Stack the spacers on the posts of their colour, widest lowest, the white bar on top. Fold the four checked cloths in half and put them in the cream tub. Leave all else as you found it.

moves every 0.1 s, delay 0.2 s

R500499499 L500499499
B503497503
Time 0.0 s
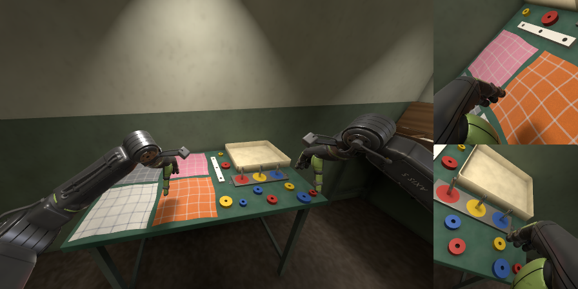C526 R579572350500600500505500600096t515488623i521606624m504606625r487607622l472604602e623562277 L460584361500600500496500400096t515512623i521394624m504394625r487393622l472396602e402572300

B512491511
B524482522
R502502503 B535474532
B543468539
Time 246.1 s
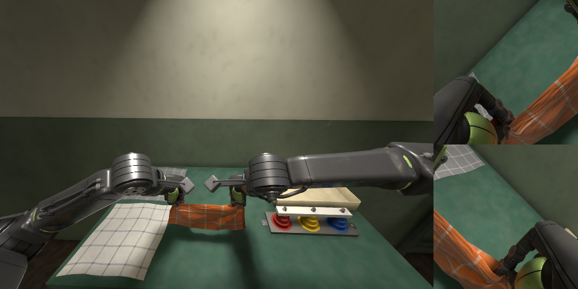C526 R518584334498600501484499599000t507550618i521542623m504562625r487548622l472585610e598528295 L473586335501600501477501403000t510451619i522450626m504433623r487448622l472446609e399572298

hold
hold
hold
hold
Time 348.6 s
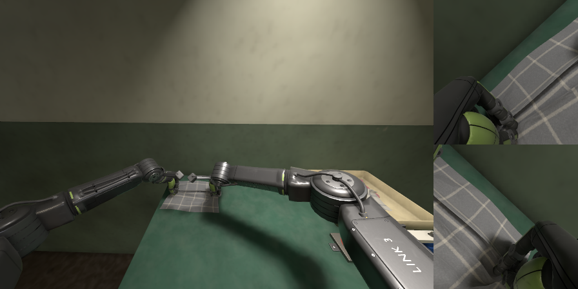C526 R501618378498600501488499599000t511548618i521547624m504562623r488549622l472587610e567554312 L454617383502600501482502402003t515462625i521451625m504436626r487449622l472426609e399568299

Lt500492499m500501499l500505500
Rt508521489m500493498 Li500501500m500501499l500505500
Lt501491498m500503499r500498500l501507500
Lt503479491i499511496m500508498l501517500
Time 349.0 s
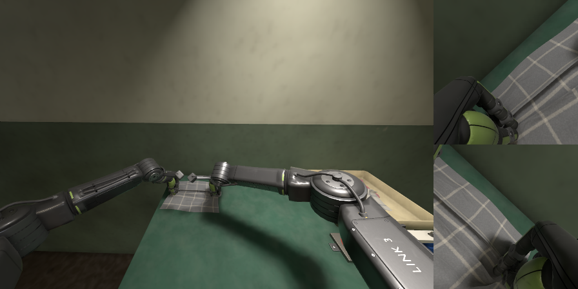C526 R501618379498600501488499599000t510549618i521547624m504562623r488548621l472587610e567554312 L454617383502600501482502402002t514460626i521450626m504437626r487453621l472432609e399568299

Rt509521488r500499500 Lt505466481i498519491m500513495
Lt506460475i497523488m501514494
Lt507464477
Lt508468480l500501500
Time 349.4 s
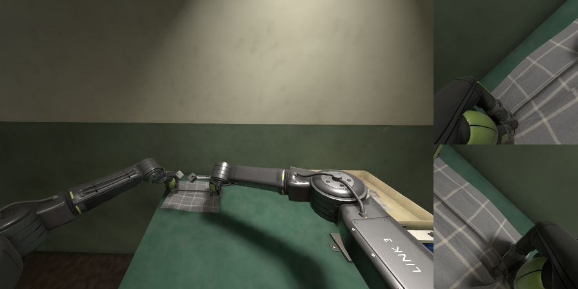C526 R501618378498600501488499599000t510549619i521546624m503562623r488547622l472587610e567554312 L454617383502600501482502402000t512451622i521452625m504439625r487451621l473448609e399568299

Lt508471482i497517491m500513495
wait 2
R502502499 L499501498
R502499499 L499498498
R502496500 L499495499
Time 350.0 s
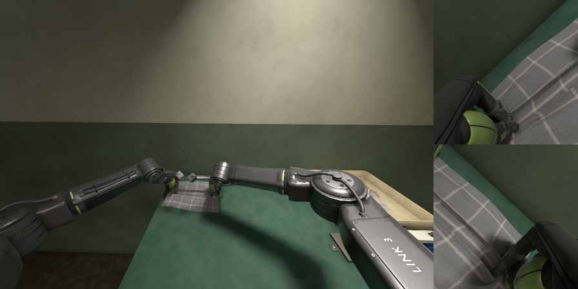C526 R501618378498600501488499599000t510549619i521546624m503562624r488547621l472587610e567554312 L454617383502600501482502402000t512448621i521455624m503439625r487451621l472449609e399568299

R502493499m501492497 L500492499
R503490498i498486492 L500490498
R502487498t508517490 L500488498
R501486499 L500487499
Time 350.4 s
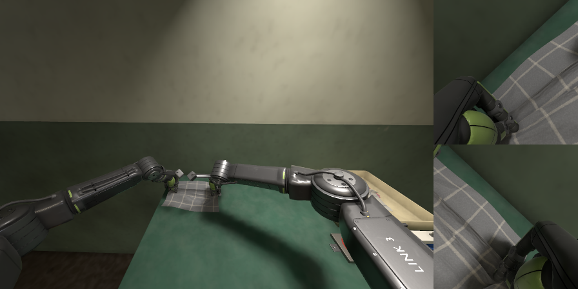C526 R501616378498600500488499599000t511553617i520539621m504563624r488547621l472587610e568553311 L454615382502600501482501402000t512447620i521455624m503439625r487451621l472449609e399567298

R501486499 L500486500
R502486500 L500486500
R502486499 L501487499
R502488499 L501488499
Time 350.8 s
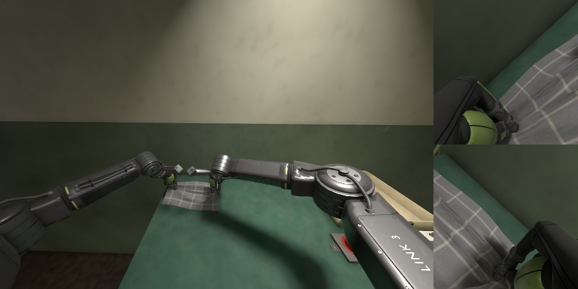C526 R501610378498600501488499599000t511553617i520539621m504563624r488547621l472587610e568550311 L454610382502600500482501402000t512447620i521455624m503439625r487451621l472449609e399565299

R500490499 L501490499
L501494499
hold
R501499499
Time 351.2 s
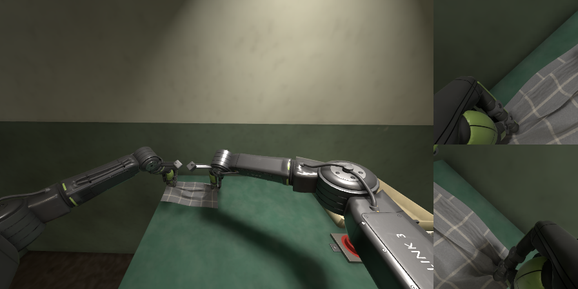C526 R501606378498600501488499599000t511553617i520539621m504562624r488547621l472587610e569548311 L454606382502600500482501402000t512447620i521455624m503439625r487451621l472449609e399563299

hold
hold
R501494499 L501494499
R501489499 L501488499
R501485499 L501484499
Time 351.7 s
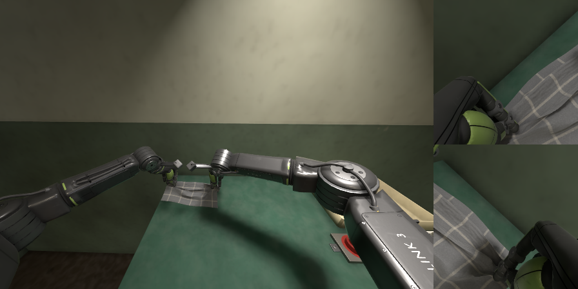C526 R501606378498600500488499599000t511553617i520539621m504562624r488547621l472587610e569548310 L454606382502600500482501402000t512447620i521455624m503439625r487451621l472449609e399563299

R501483499 L501483498
R501480500 L501481498
R501478500500499500500 L501478498
R500477500 L501476498
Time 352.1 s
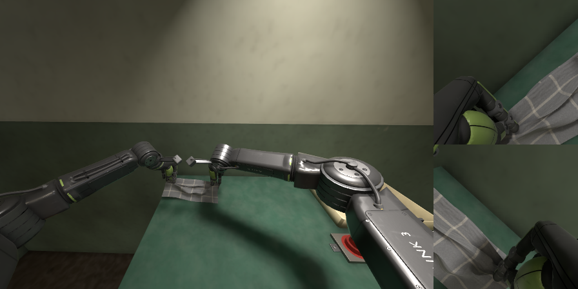C526 R501600378498600500488499599000t511553617i520539621m504562624r488547621l472587610e569544310 L454600382502600501482501402000t512447620i521455624m503439625r487451621l472449609e399560299

R501475500 L501475498e502487503
R502473500 L502473498500500501500e504486503
R504472500e499493499 L503472498e505487503
R508472499e502488497 L508472497e506488504
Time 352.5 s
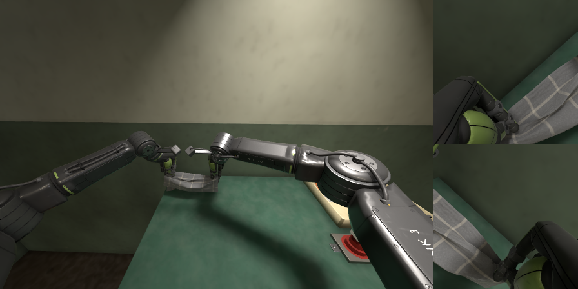C526 R501590379498600500488499599000t511553617i520539621m504562624r488547621l472587610e568539309 L454590381502600501482501402000t512447620i521455624m503439625r487451621l472449609e400555300

R514475497 L514474495e509488506
R521478496 L521478494
R526483495 L526483494
R530489495500500499500 L530489493
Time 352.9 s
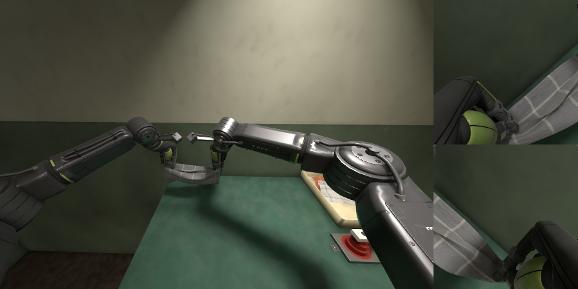C526 R505579378498600500487499599000t511553617i520539621m504562624r488547621l472587610e573534307 L458578380502600501482501402000t512447620i521455624m503439625r487451621l472449609e403550302

R532493494 L532493493
R532496493500500500500 L532496493
R532496493 L532497493
R532496493 L532497493
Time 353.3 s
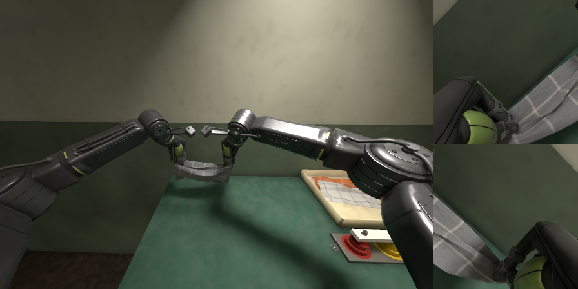C526 R518575376498600501488499599000t511553617i520539621m504562624r488547621l472587610e584533304 L470574378502600500482501402000t512447620i521455624m503439625r487451621l472449609e410548306

R531496493 L531496493e520493509
R530496494 L530496493
R529496494 L529496493
R528497494 L528497493
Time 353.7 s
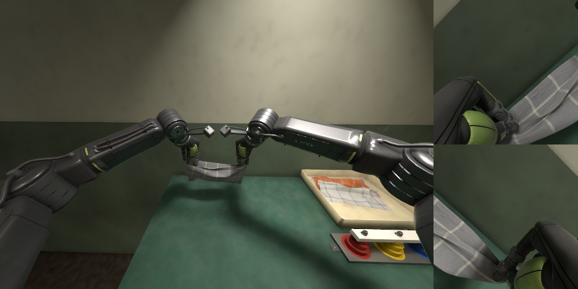C526 R531574373498600501488499599000t511553617i520539621m504562624r488547621l472587610e595534299 L484574375501600500482501402000t512447620i521455624m503439625r487451621l472449609e418546310

R527497494 L527497494
R525496494 L525497494
R524496494 L524497494
R522497495 L522496494
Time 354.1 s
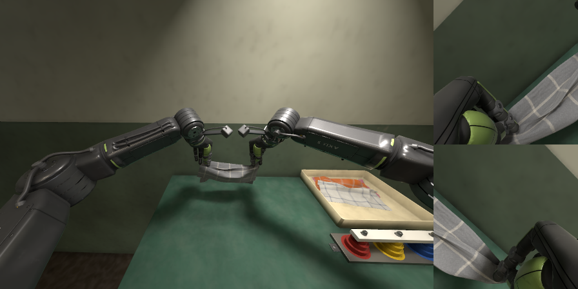C526 R543573371498600501487499599000t511553617i520539621m504562624r488547621l472587610e603535293 L496573373501600500482501402000t512447620i521455624m503439625r487451621l472449609e426545313

R521497495 L520497495
R518497496 L517497496
R516497496 L516497496e515494502
R513498496 L513497496
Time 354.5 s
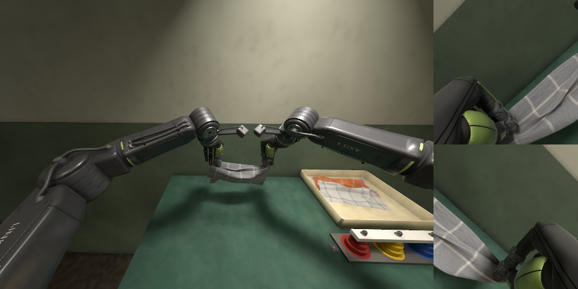C526 R553572369498600501488499599000t511553617i520539621m504562624r488547621l472587610e609536289 L505572371501600500482500402000t512447620i521455624m503439625r487451621l472449609e433544314

R510498497 L510498497
R505498498 L505499498
hold
L498499499
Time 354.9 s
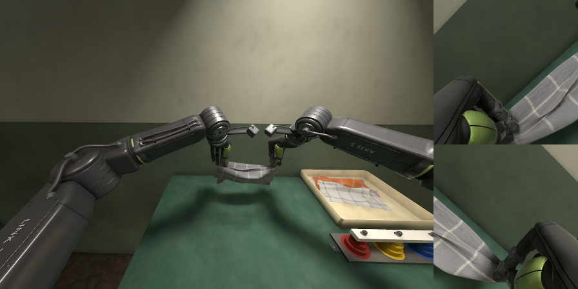C526 R558571368498600501487499599000t511553617i520539621m504562624r488547621l472587610e612537287 L511571370501600500482501402000t512447620i521455624m503439625r487451621l472449609e437542315

hold
hold
hold
R498499499
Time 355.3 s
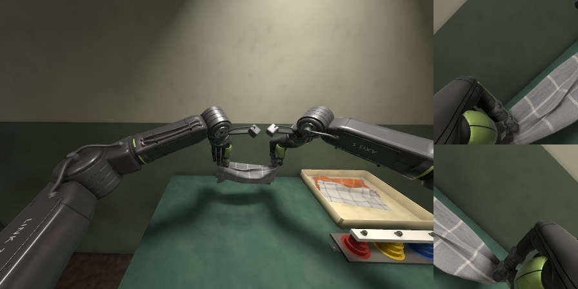C526 R558571368498600501487499599000t511553617i520539621m504562624r488547621l472587610e612537287 L511571370501600500482501402000t512447620i521455624m503439625r487451621l472449609e437542315

R497499499 L498500499
hold
L498499499
hold
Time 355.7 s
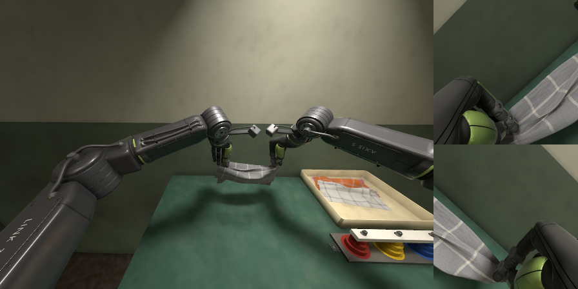C526 R558571368498600501487499599000t511553617i520539621m504562624r488547621l472587610e611537287 L511571370501600500482501402000t512447620i521455624m503439625r487451621l472449609e437542315

R499498499
hold
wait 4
B500497500
B500490500
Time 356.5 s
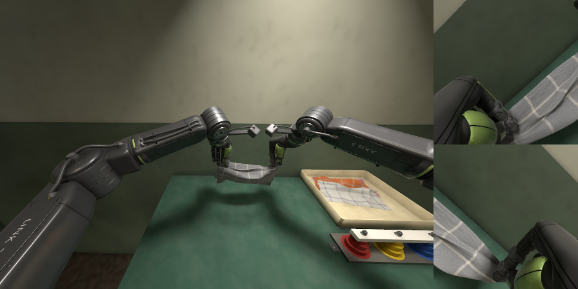C526 R558571368498600501487499599000t511553617i520539621m504562624r488547621l472587610e611537287 L511571370501600500482501402000t512447620i521455624m503439625r487451621l472449609e437542315

B499482501
B499474501
B499468501
B499462501
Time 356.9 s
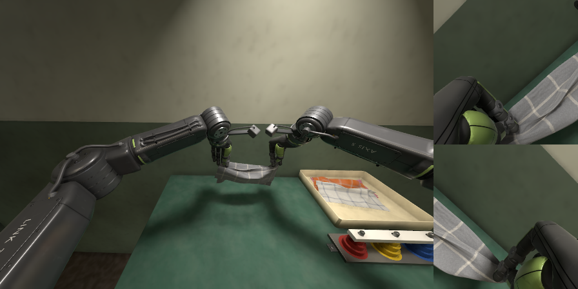C526 R558571368498600500487499599000t511553617i520539621m504562624r488547621l472587610e614537286 L511571369502600500482501402000t512447620i521455624m503439625r487451621l472449609e440542314

B498456501
B498451502
B498447502
B498443502
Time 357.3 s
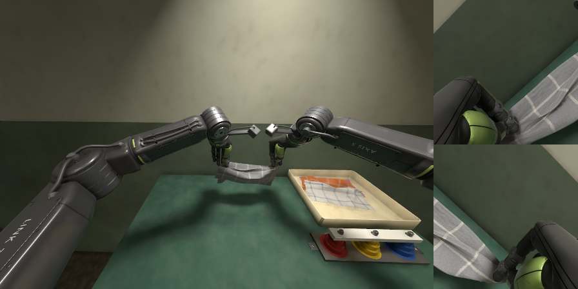C526 R558571368498600500488499599000t511553617i520539621m504562624r488547621l472587610e615537287 L511571369502600500482501402000t512447620i521455624m503439625r487451621l472449609e440542314

B498439502
B498437502
B497436502
B497435502
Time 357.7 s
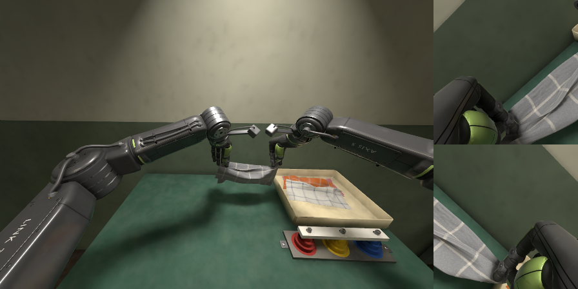C526 R558571368498600501487499599000t511553617i520539621m504562624r488547621l472587610e615537287 L511571370502600500482501402000t512447620i521455624m503439625r487451621l472449609e441542314

B498435502
B498436502
B498438502
B498441502
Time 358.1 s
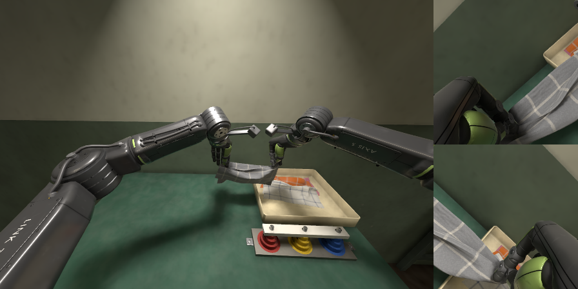C526 R558571368498600501487499599000t511553617i520539621m504562624r488547621l472587610e615537287 L511571370501600500482501402000t512447620i521455624m503439625r487451621l472449609e440542315

B498444501
B498448501
B498453502
B498458502
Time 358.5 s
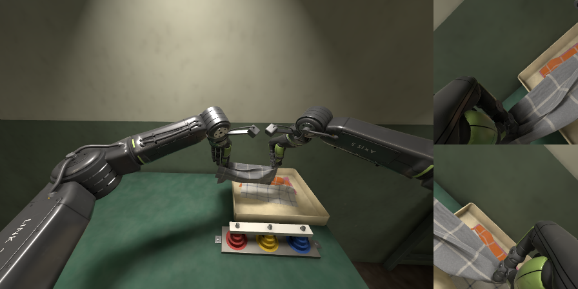C526 R558571368498600500487499599000t511553617i520539621m504562624r488547621l472587610e613537287 L511571370501600500482501402000t512447620i521455624m503439625r487451621l472449609e439542314

B498464501
B499470501
B499477501
B499484500
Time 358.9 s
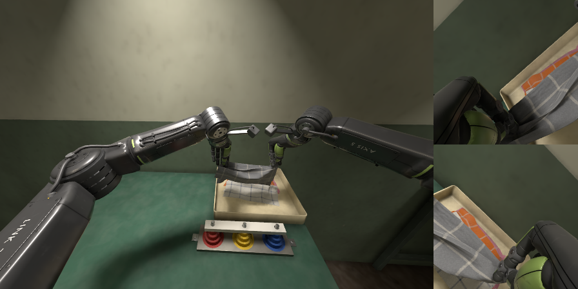C526 R557571368498600501487499599000t511553617i520539621m504562624r488547621l472587610e612536287 L510571370501600500482501402000t512447620i521455624m503439625r487451621l472449609e437542315

B500491500
hold
L498499499
hold
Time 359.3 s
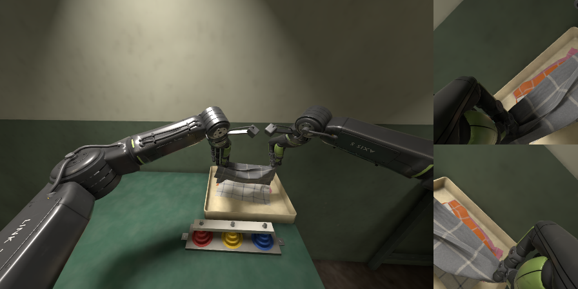C526 R557571368498600501487499599000t511553617i520539621m504562624r488547621l472587610e610536287 L510571370501600500482501402000t512447620i521455624m503439625r487451621l472449609e436542315

hold
hold
hold
hold
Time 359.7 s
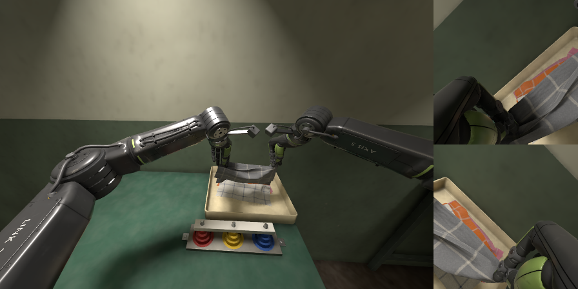C526 R558571368498600501487499599000t511553617i520539621m504562624r488547621l472587610e611537287 L511571369501600500482501402000t512447620i521455624m503439625r487451621l472449609e437542315

hold
hold
hold
hold
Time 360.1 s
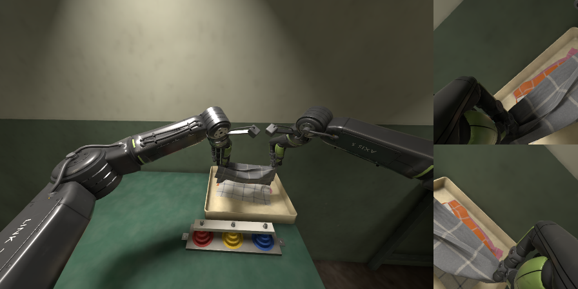C526 R558571368498600500487499599000t511553617i520539621m504562624r488547621l472587610e611537287 L511571369501600500482501402000t512447620i521455624m503439625r487451621l472449609e437542315

R500501498499500500500 L499501498499500500500
R500504497497500500500 L499504498497500500500
R499506497496500500500 L500507498496500500500
R499507497495501500500 L500508497495500500500
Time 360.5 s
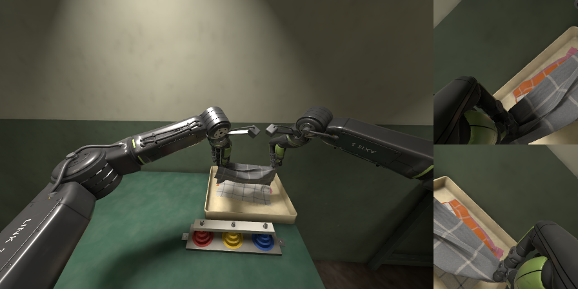C526 R558572368498600499487501599000t511553617i520539621m504562624r488547621l472587610e611537287 L511572369501600498482499402000t512447620i521455624m503439625r487451621l472449609e437543315

R499509496495501500500 L499508496495501500500
R499510496494500500500 L499509496494501500500
R499511495493500500500 L499510496493500500500
R500511495493501500500 L500512497493500500500
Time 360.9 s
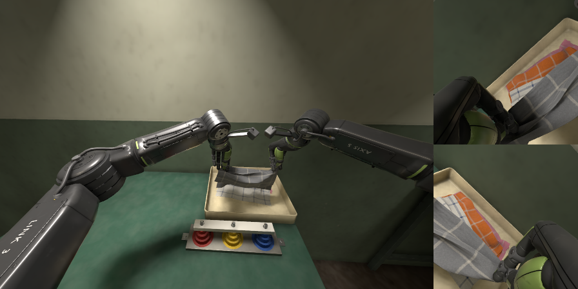C526 R558576366497600491488509599000t511553617i520539621m504562624r488547621l472587610e610538288 L511577368501600490481490402000t512447620i521455624m503439625r487451621l472449609e438545315

R500512496493501500500 L500513496493501500500
R500513495492500500500 L499513496493501500500
R500514495491500500500 L499513496492500500500
R499514495491501500500 L499515496491500500500
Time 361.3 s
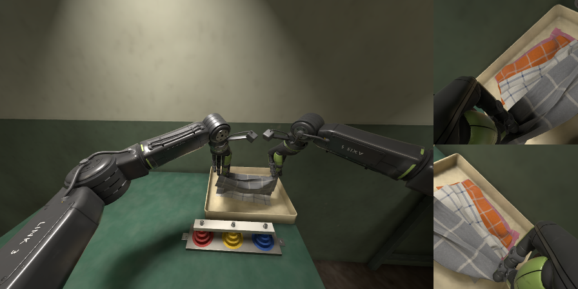C526 R558582364497598479489520597000t511553617i520539621m504562624r488547621l472587610e609540290 L511583366501598479480480404000t512447620i521455624m503439625r487451621l472449609e440548316

R499515494491501500500 L500515495491501500500
R500516494491501500500 L500516495491501500500
R500516494492501500500 L500516495491500500500
R500516496492501500500 L499516496492500501500
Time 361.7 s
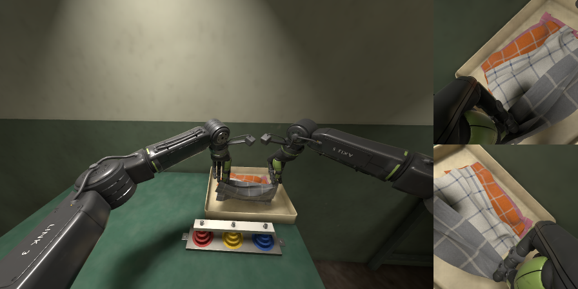C526 R559589361496594466490534594000t511553617i520539621m504562624r488547621l472587610e607542293 L512590364500594466480467408000t512447620i521455624m503439626r487451621l472449609e443552316

R500516499495500500500 L499516498
R500515504 L499516502499500500500
R500512508 L500514507
R500509512 L500511511
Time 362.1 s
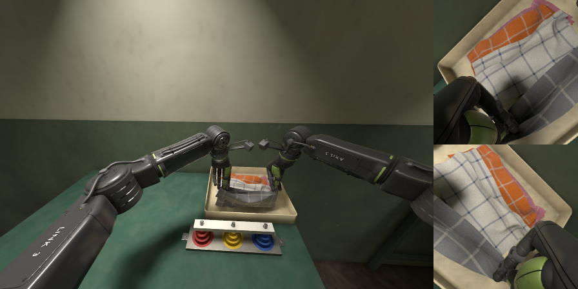C526 R559597361496591459490541591000t511553617i520539621m504562624r488547621l472587610e605545295 L512597364499591459480460411000t512447620i521455624m503439626r487451621l472449609e445556317

R500509514 L500509513
R500508515 L500508514
R499508514 L500507514
R499508512 L500507513
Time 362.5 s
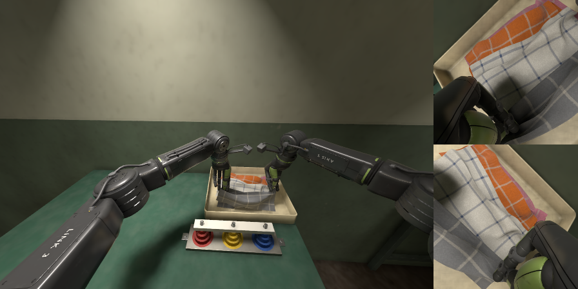C526 R560601368496591459490541591000t511553617i520539621m504562624r488547621l472587610e600548298 L512602370500591458480459411000t512447620i521455624m503439626r487451621l472449609e450557316

R500508511 L500508512
R500508511 L500508511
R500509510 L500507511
R499508509 L500507510
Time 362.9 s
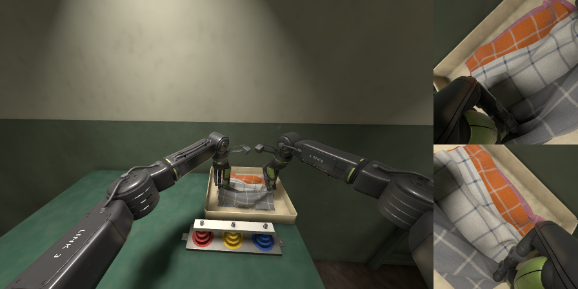C526 R560605373496591459490541591000t511553617i520539621m504562624r488547621l472587610e596550301 L512606375500591458480459411000t512447620i521455624m503439626r487451621l472449609e457558316

R499507508 L499507508
R499507507 L499506507
R500506506 L500505507
R499505506 L500504506
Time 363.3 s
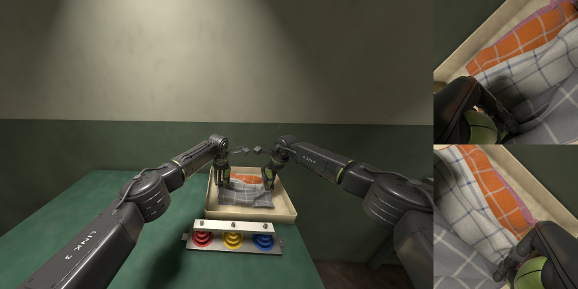C526 R560609377496591459490541591000t511553617i520539621m504562624r488547621l472587610e591553304 L513609380500591458480459411000t512447620i521455624m503439626r487451621l472449609e464559315

R499504505 L499503505501500500500
R499503503 L498503502e530495490
R499501501 Le521497493
hold
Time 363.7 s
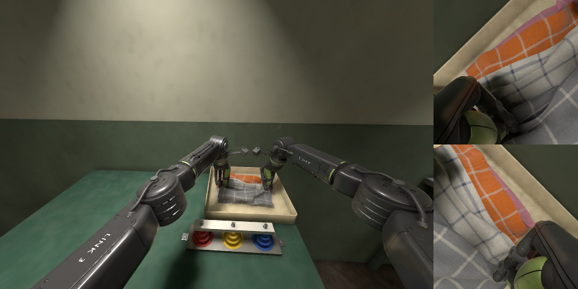C526 R560612380496591459490540591000t511553617i520538621m504562624r488547621l472587610e588554305 L513612382500591459480459411000t512447620i521455624m503439626r487451621l472449609e476557311

hold
hold
hold
L499499497
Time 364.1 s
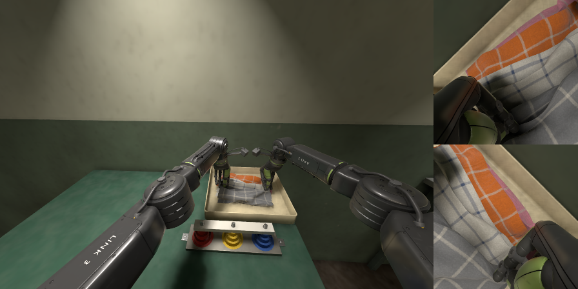C526 R560612380496591459490540591000t511553617i520538621m504562624r488547621l472587610e588555305 L513612383500591459480460411000t512447620i521455624m503439626r487451621l472449609e477557311

hold
L499498497
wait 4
R500499500502500500500t507513493i499491494m500493497r500501500l500499500 L498499500502500500500t508476485i497514492m501512495r500499500l500499500e481505507
R500499501504500500500t506500501i500504501m500496499r499508501l500493501 L498500500504500499500t505492495i499504497m501509497r500496501l500496500
R499499502505500500500t505484506i501518504m500499500r499510501l500485501 L496502500505500499500t504516503i501487502m501500499r500489500l499487500
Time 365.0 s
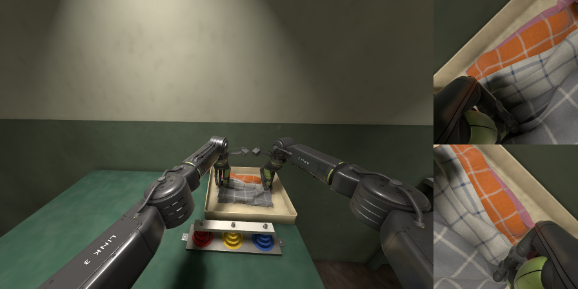C526 R560612380496592460490539591000t511553617i520538621m504562624r488547621l472587610e588555305 L513611383499592460480461410000t512447620i521456623m503439626r487451621l472449609e474557312

R499499502506500500500t504478508i502523505m501501501r499512501l502483499 L498500500506500499500t503518504i500486502m501502499r500492500l499492500
R500499501506500500500t505471508i501524505m501504501r499512500l501490497 L499500501505500500500t504530505i500479503m501492500r501489500l500489500
R501500501505501500500t506476506i501518504m500503501r500510500l500497498 L499500501505500500500t505526505i501485503m501497500r500494500l501495500
R500500502505500500500t502488501i500510500m500506500r501509499l500504499 L500500501505500499500t502517501i500486501m500490500r500488500l501489500
